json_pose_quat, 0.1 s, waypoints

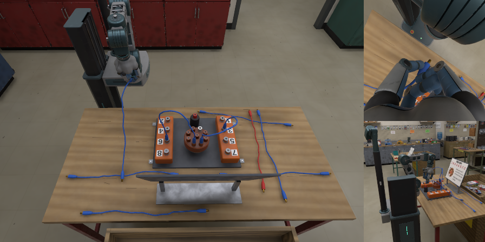R 133 -301 288, -3 21 -98, 98 -18 -7, 10, tips 0 -13 159, -15 0 130, 0 15 158, 23 0 97. Base. Camera 390 -1143 990, 1 62 -78, 100 -1 0
{"arm": {"position": [0.133, -0.301, 0.288], "rotation": [0.090, -0.765, -0.635, -0.055], "gripper": 0.010, "thumb": [0.000, -0.013, 0.159], "index": [-0.015, 0.000, 0.130], "middle": [0.000, 0.015, 0.158], "ring": [0.023, 0.000, 0.097]}, "base": [0.000, 0.000, 0.000]}

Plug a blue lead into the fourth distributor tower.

{"arm": {"position": [0.138, -0.298, 0.318], "rotation": [0.042, -0.775, -0.630, -0.025], "gripper": 0.000, "thumb": [0.000, 0.001, 0.151], "index": [-0.017, 0.000, 0.127], "middle": [0.000, -0.002, 0.148], "ring": [0.023, 0.000, 0.099]}}
